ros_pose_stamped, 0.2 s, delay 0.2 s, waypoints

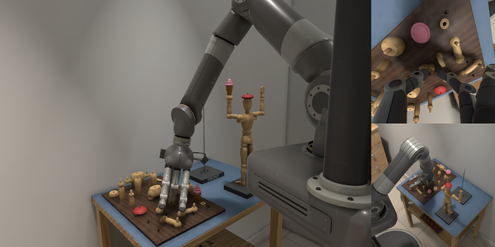R 491 226 54, -1 23 -97, -94 33 9, 21, tips 0 -23 176, 30 123 159, 0 21 178, -30 123 159. Camera -278 472 454, 91 -36 -19, -37 -93 -3
pose: {position: {x: 0.4914, y: 0.2258, z: 0.0535}, orientation: {x: -0.572, y: 0.813, z: 0.097, w: 0.060}}
gripper: {position: 0.0205}
thumb: {thumb_x: 0.0000, thumb_y: -0.0229, thumb_z: 0.1757}
index: {index_x: 0.0303, index_y: 0.1225, index_z: 0.1590}
middle: {middle_x: 0.0000, middle_y: 0.0209, middle_z: 0.1779}
ring: {ring_x: -0.0303, ring_y: 0.1225, ring_z: 0.1590}

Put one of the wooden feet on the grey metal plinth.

pose: {position: {x: 0.4914, y: 0.2259, z: 0.0500}, orientation: {x: -0.569, y: 0.815, z: 0.095, w: 0.060}}
gripper: {position: 0.0146}
thumb: {thumb_x: 0.0000, thumb_y: -0.0180, thumb_z: 0.1757}
index: {index_x: 0.0303, index_y: 0.1248, index_z: 0.1568}
middle: {middle_x: 0.0000, middle_y: 0.0159, middle_z: 0.1779}
ring: {ring_x: -0.0303, ring_y: 0.1248, ring_z: 0.1568}
